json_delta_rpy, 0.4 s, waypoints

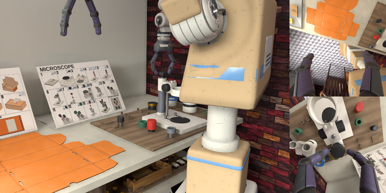R 360 -297 243, 1 0 -100, 70 71 0, 49, tips 0 -33 146, 0 32 147. L 350 289 438, 0 0 -100, 0 -100 0, 126, tips 0 75 146, 0 -74 147. Base. Camera -192 939 452, 45 -86 -24, -88 -47 1

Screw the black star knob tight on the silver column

{"right": {"position": {"x": -0.3, "y": 0.0, "z": 0.2}, "rotation": {"roll": 0.1, "pitch": 0.3, "yaw": 46.3}, "thumb": {"thumb_x": 0.0, "thumb_y": -0.7, "thumb_z": 0.0}, "index": {"index_x": 0.0, "index_y": 0.4, "index_z": 0.0}}, "left": {"position": {"x": -0.1, "y": -0.1, "z": 0.2}}, "base": {"forward": 0.1, "left": -0.3, "turn_left": 0.0}}
